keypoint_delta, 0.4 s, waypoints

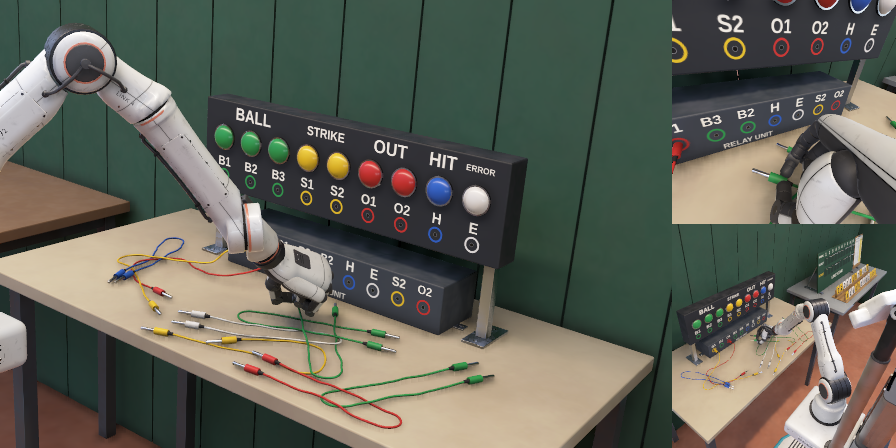R -30 727 1733, -11 86 51, 98 1 19, 0, tips 23 52 154, 26 79 156, 9 64 88, -15 61 79, -31 60 72. Base. Camera 755, 2 30 95, 100 -7 0

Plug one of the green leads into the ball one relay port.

R492490511487472534487478528t502512495i502488494m500499500r500500500l501500500 B500500500
